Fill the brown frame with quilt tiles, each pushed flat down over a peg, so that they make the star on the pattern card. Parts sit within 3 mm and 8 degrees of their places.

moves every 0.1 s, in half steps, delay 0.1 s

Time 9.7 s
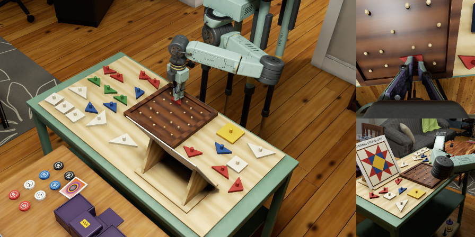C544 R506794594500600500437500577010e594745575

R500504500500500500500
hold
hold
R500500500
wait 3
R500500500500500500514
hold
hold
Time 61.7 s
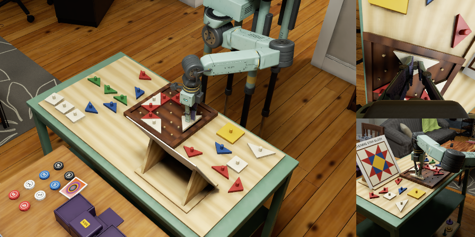C544 R518790555500600500451500413010e604732584

R500510500
R500512500
R500512500
R500510500
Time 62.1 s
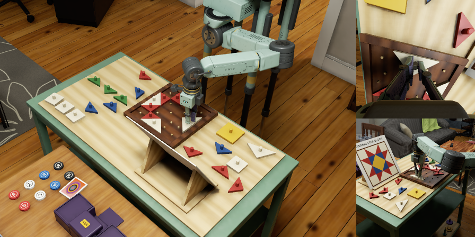C544 R518793555500600500451500413010e604733584

R500508500
R500508500
R500506500
hold
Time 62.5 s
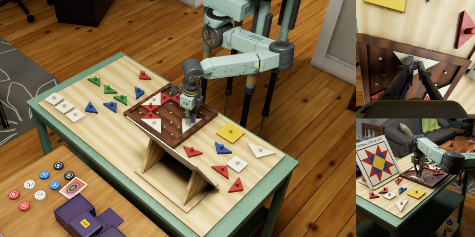C544 R518794555500600500451500413010e604733584

hold
R500500500
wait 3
R500500500500500500514
hold
hold
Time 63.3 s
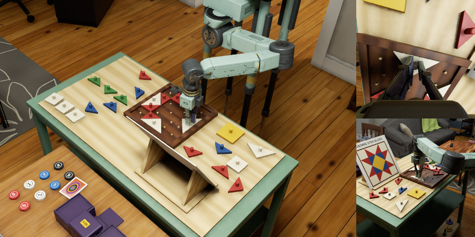C544 R518794555500600500451500413014e604733584

hold
hold
hold
R500488498
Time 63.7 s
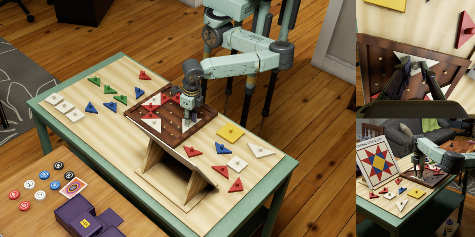C544 R518794555500600500451500413024e604733584

R501462496
R511446482
R529448451
R544464422
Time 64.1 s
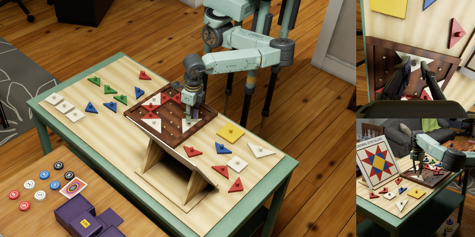C544 R521785550500600500451500413024e604730585

R550482409
R554494404
R553500402
R555502402
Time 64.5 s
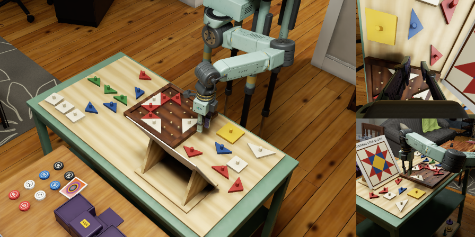C544 R532782530500600501451500413024e604731584

R554502404
R552500405
R553502402
R555502402
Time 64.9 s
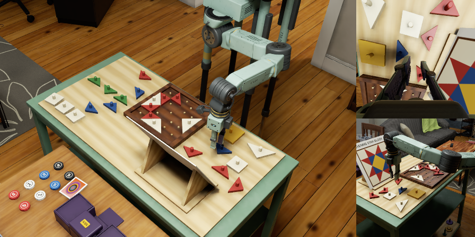C544 R544782510499600501451501413024e599733580

R555502402
R552504407
R548508409
R542512422
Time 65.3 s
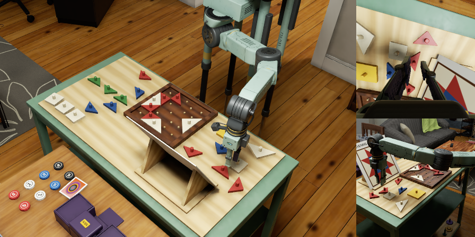C544 R556783489499600501451501413024e586736573

R530518445
R517520467
hold
R501504496
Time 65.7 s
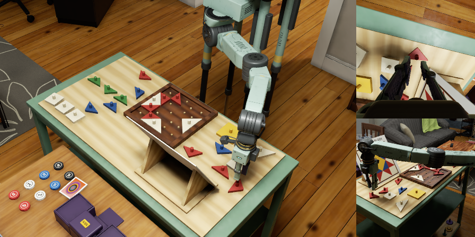C544 R560786482499600501451501413024e577738569

hold
hold
hold
hold
R499516496
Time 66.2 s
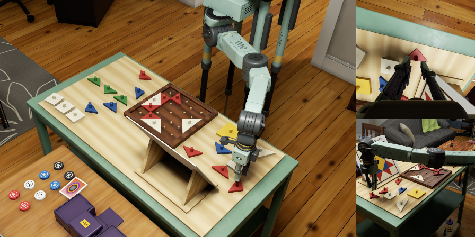C544 R560786481500600500451500413024e578738569

R499534494
R499546496
R500544498
R500534500
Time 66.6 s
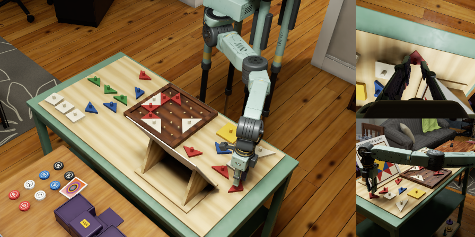C544 R560794481500600500451500413024e578742569

R500522500
R500512500
hold
hold
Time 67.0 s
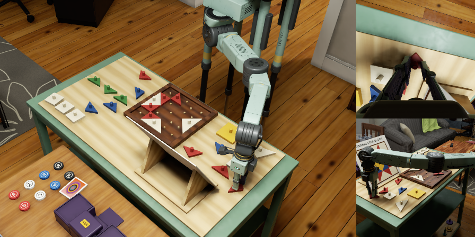C544 R560797481500600500451500413024e579743569

hold
R500498500500500500483
hold
hold
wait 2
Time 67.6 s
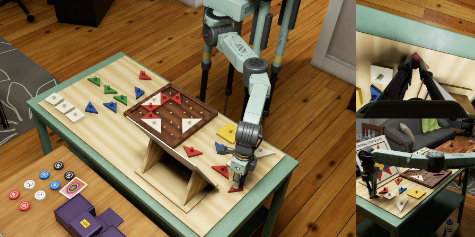C544 R560797481500600500451500413011e579743569

hold
hold
hold
R500484500
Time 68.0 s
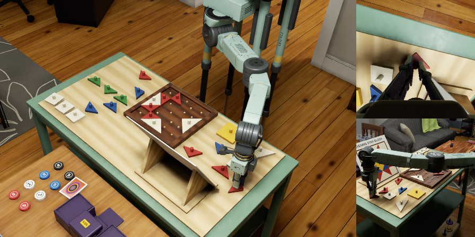C544 R560797481500600500451500413011e579743569

R500454500
R490430512500498500500
R472422529500494500500
R455432550500488500500
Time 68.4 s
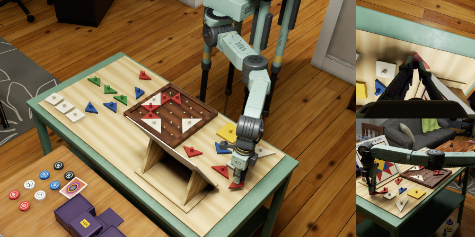C544 R558787482500600500452500412010e580737570

R438456567500482500490
R431480576502480502500
R425494579502480502500
R425500579502478502500
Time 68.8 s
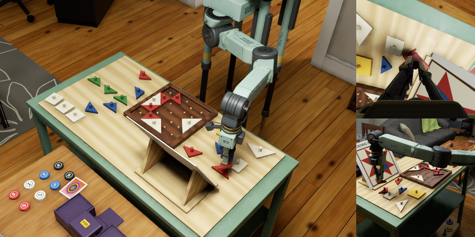C544 R545778496501600499463499407010e589732575

R422500581502478502500
R424500581502478502500
R427502578502480502500
R426502581502480502500
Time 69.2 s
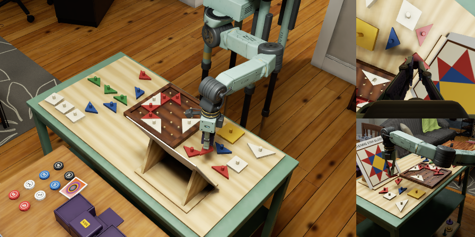C544 R529778514500600499478499402010e592729577

R423500579502478502500
R421500579502478502500
R425500579502480500500
R425502579502480500500
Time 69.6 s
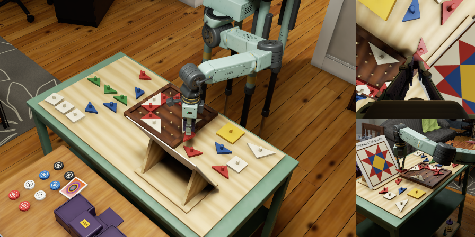C544 R513778531500600499494499400010e589726577

R425504579502478502500
R430516572500480502500
R441532562500484502500
R458544543502490502500
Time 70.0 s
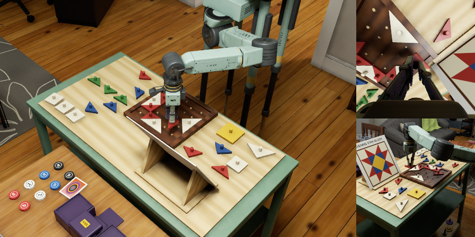C544 R497781547500600499508499400010e582724575

R481546519
R497534505500498500500
R502516500
R502502500500500500500
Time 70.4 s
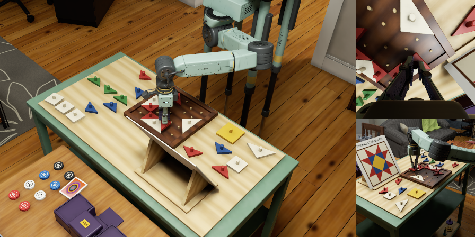C544 R494789551500600500512500401010e581727573

hold
hold
hold
R500502500500502500500
R500508500500504500500
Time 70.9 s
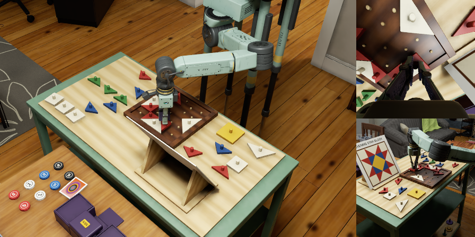C544 R494789551500600500512500401010e581727573

R500512500500504500500
R500512502
R500510502500502500500
R500510500
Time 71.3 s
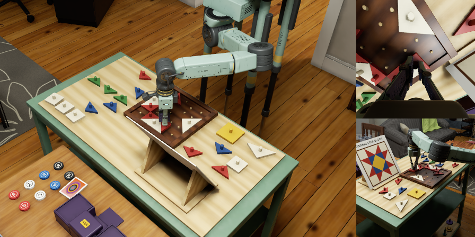C544 R494791551500600500510500400010e581728573

R500512498
R500512500
R500510500
R500508500
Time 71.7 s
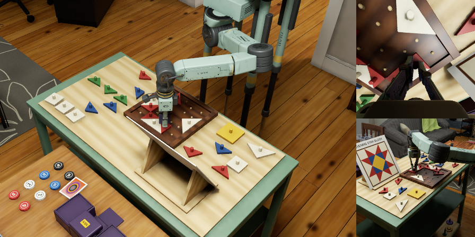C544 R494794551500600500509500400010e581729573

R500506500
hold
hold
R500500500
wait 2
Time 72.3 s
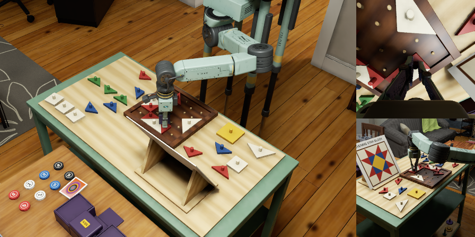C544 R494794551500600500509500400010e581729573

hold
R500502500500500500514
hold
R500500500
hold
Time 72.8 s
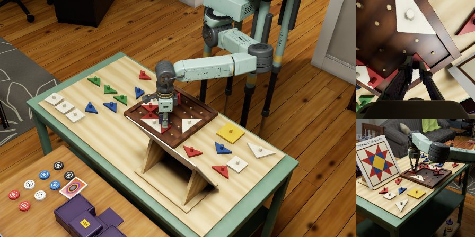C544 R494794551500600500509500400021e582729573

hold
hold
R500492500
R496466501
R484448502
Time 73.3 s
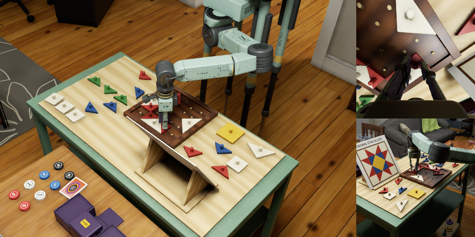C544 R494792551500600500509500400024e581728573

R449450510
R415464515
R396480519
R398492518
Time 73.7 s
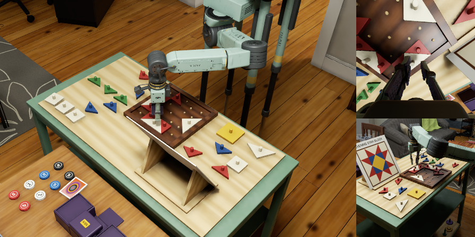C544 R481783553500600500509500400024e567724570

R396498519
R396500519
R394502519
R396502519
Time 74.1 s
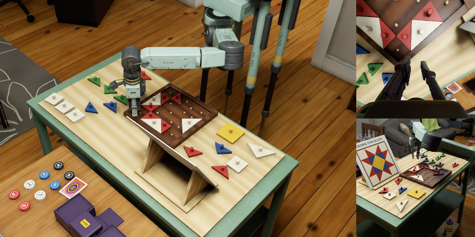C544 R458782557501600501509501400024e545724569

R398500518
R394500519
R394502519
R394502519
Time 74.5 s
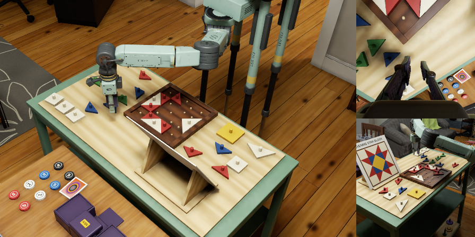C544 R436782562501600501509501400024e522726572

R394502519
R397502516
R403506515
R415512513
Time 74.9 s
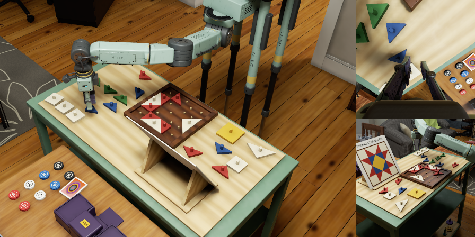C544 R413782566501600501509501400024e498731584

R439520510
R462520506
R484514501
hold
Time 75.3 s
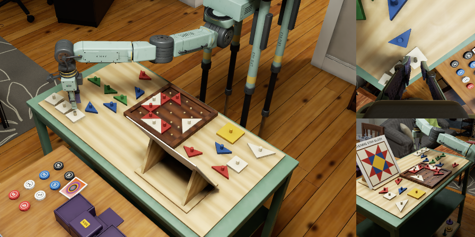C544 R402786568501600501509501400024e488734591

hold
R500518498
R497536496
R497544496
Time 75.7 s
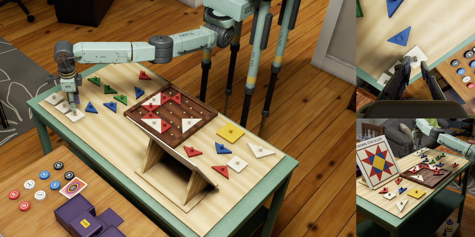C544 R402788568500600500509500400024e488736590

R498542498
R500532500
R500522500
R500510500
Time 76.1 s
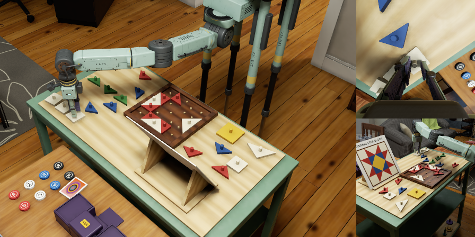C544 R401797567500600500509500400024e489739589

hold
hold
R500500500500500500483
hold
hold
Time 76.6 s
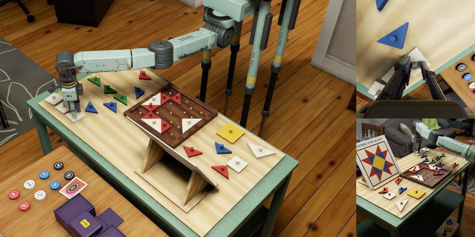C544 R401797567500600500509500400022e489740589

hold
hold
hold
hold
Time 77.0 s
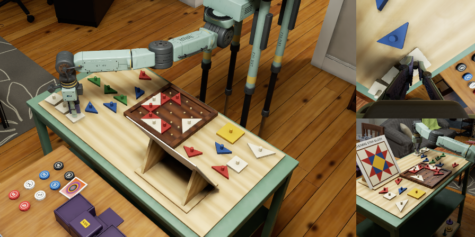C544 R401797567500600500509500400011e489740589

R500500500500500500490
R500494500
R500470500
R504442499
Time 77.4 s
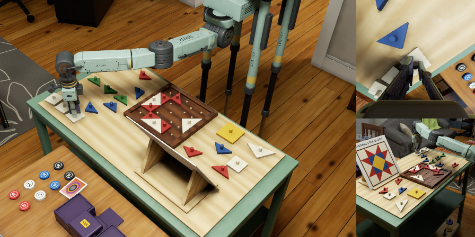C544 R401796567500600500509500400010e489738590

R523424494
R546422487
R574444480
R594468477
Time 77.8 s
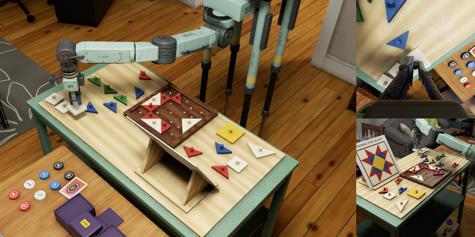C544 R408781565500600499509499400010e498729584

R601488472
R603496472502498500500
R601500474
R601500474502498498500
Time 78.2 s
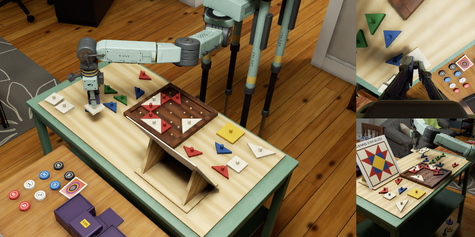C544 R429778560499600499510499401010e521725573

R605500471
R603500472
R603502472
R601502474502498500500
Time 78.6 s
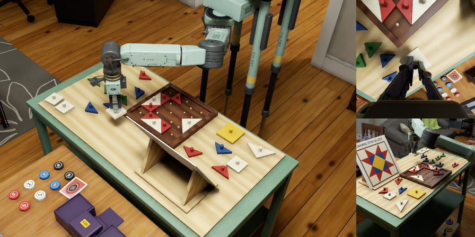C544 R449778555500600499511499401010e538723570

R603502472
R605500471
R603500472
R601502472
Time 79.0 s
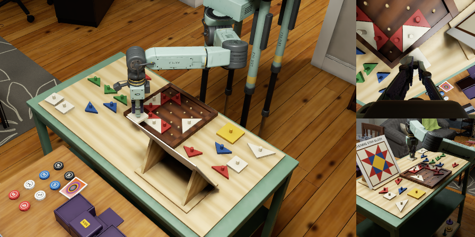C544 R473778548499600500512500401010e564723570

R601504472502498498500
R599508474
R584524479
R568542481
